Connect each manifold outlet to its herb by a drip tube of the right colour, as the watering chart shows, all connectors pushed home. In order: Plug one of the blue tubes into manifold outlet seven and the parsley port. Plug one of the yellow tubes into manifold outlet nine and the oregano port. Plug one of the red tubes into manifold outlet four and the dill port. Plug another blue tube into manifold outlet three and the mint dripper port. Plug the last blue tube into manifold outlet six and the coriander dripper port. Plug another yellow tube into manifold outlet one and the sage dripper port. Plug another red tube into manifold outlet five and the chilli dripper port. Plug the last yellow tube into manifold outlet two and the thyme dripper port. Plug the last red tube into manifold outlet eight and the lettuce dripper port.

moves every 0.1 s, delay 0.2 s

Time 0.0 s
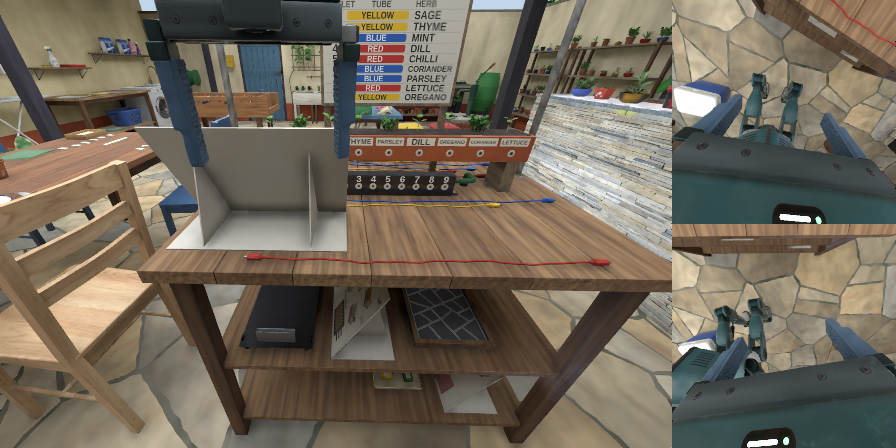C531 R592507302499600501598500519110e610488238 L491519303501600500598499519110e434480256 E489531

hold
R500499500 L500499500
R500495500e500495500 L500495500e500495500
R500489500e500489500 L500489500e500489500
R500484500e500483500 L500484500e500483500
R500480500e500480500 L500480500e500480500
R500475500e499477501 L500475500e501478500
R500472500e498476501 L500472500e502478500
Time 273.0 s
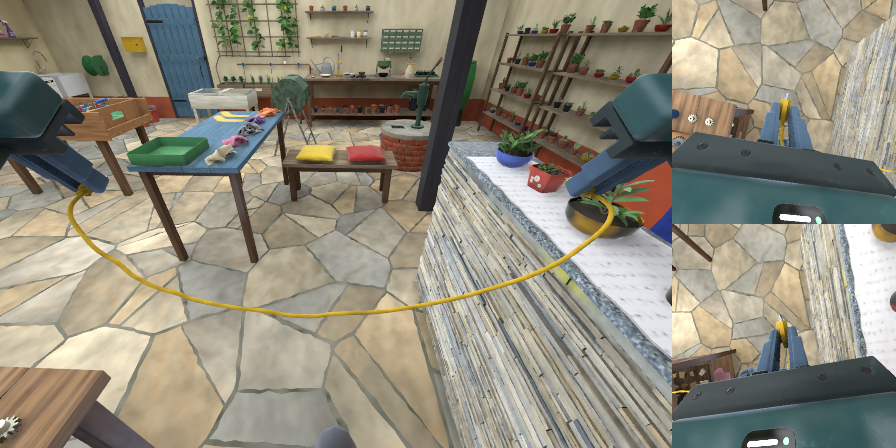C536 R577538315500587550600500499012e633524251 L432538317501587550600500499013e375522251 E500535

B474483436
B477485442
B480486449
B483488456
B486491465
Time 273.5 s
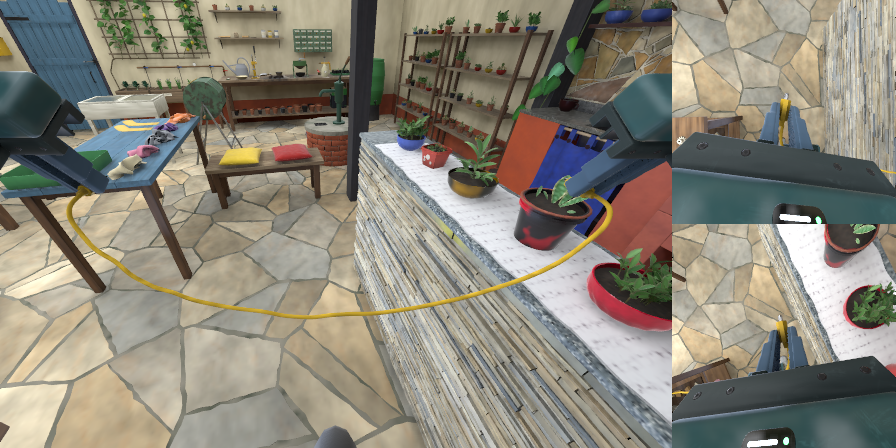C536 R577538315500587550600500499012e633524252 L431538317500587550600500499013e375522251 E500535

B490493474
B494495483
hold
B497499498
B494498499
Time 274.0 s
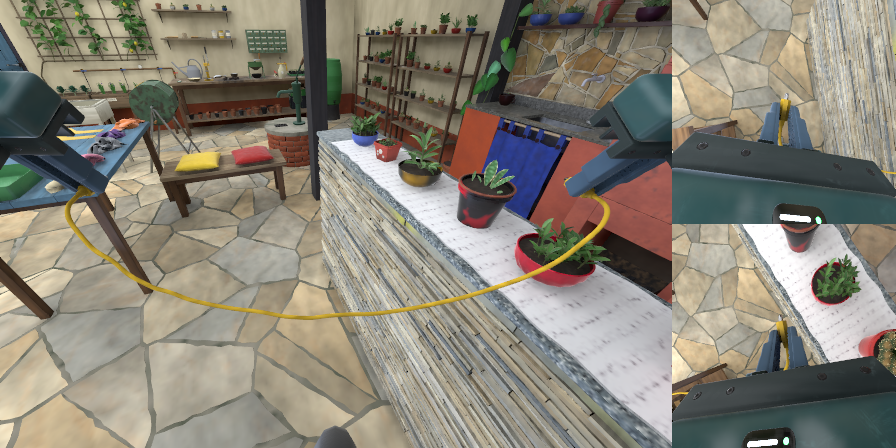C536 R577538315500586550600500499012e633524252 L432538317501586550600500499013e375522251 E500535

B488495498
B483493497
B478490496
B473488494
B468486494
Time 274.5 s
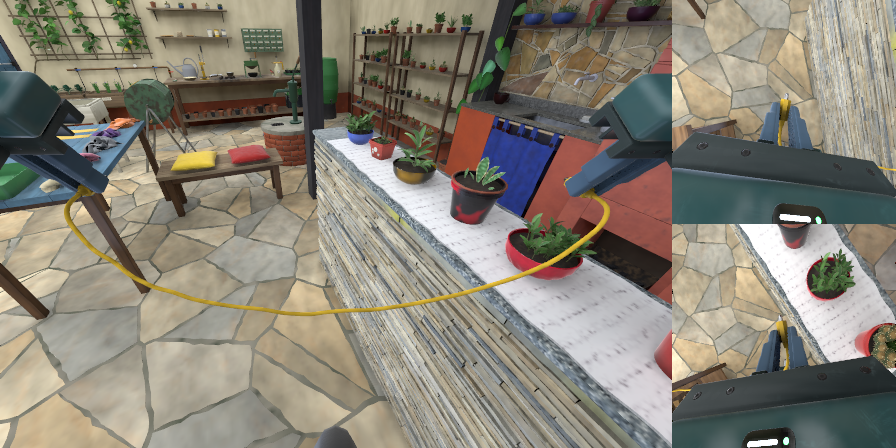C536 R577538315501587550600500499012e633524251 L432538317501587550600500499013e375522251 E500535

B463485493
B458483492
B454481491
B450479491
B447477490
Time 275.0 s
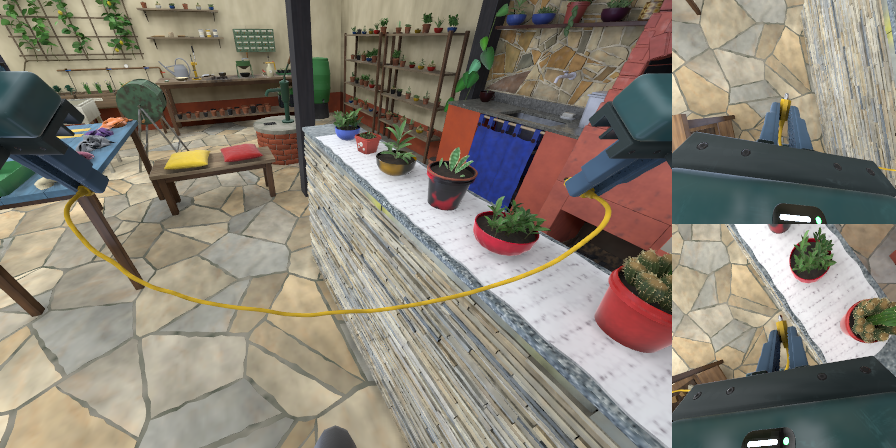C536 R577538315501587550600500499012e633524251 L432538317501587550600500499013e376522251 E500535

B443476489
B440475488
B437474488
B435473488
B433472488
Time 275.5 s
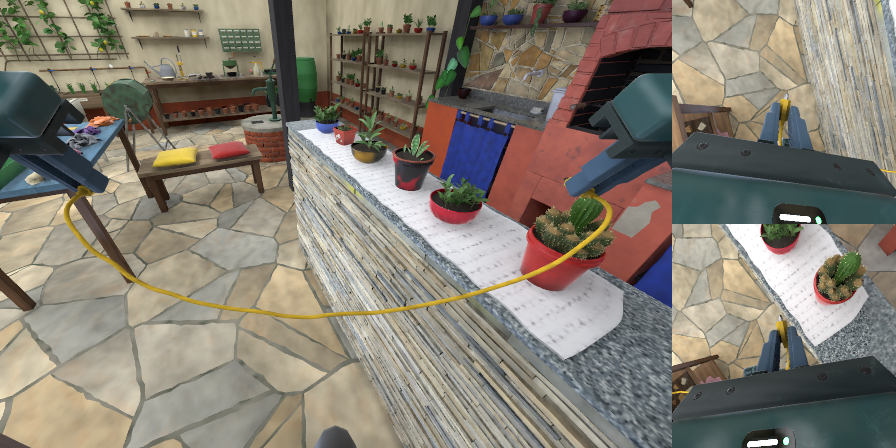C536 R577538315500587550600500499012e633524251 L432538317501587550600500499013e375522251 E500535

B431471487
B430471486
B429471486
B429470487
B429470487
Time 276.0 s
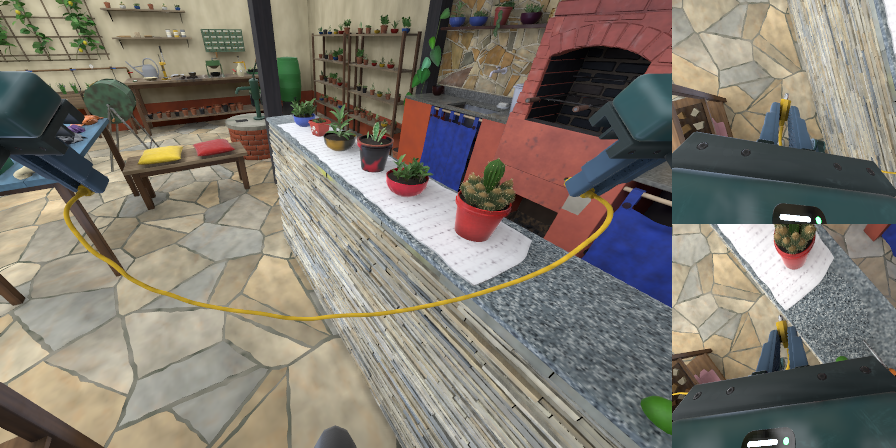C536 R577538315500587550600500499012e633524251 L432538317501587550600500499013e375522251 E500535

B429470486
B429471486
B430471487
B432472488
B435473488
